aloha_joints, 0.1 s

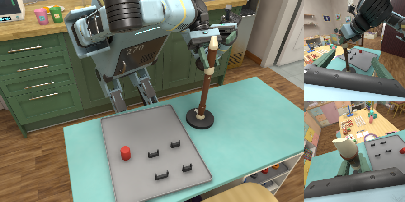R joints 149 3 -98 106 -111 104 118, 510 4 270, 76 -28 -58, -34 -94 0, 27. L joints 47 21 14 142 -86 80 -33, 390 151 271, 33 -94 -7, -91 -30 -28, 110. Torso joints 364. Camera 930 -559 669, -62 46 -64, 60 80 0
[0.824, 0.364, 0.246, 2.473, -1.501, 1.392, -0.568, 1.00, 2.592, 0.056, -1.715, 1.858, -1.944, 1.811, 2.055, 0.25, 0.364]

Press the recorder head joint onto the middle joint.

[0.825, 0.364, 0.246, 2.474, -1.500, 1.392, -0.566, 1.00, 2.603, 0.063, -1.703, 1.857, -1.940, 1.814, 2.048, 0.00, 0.364]
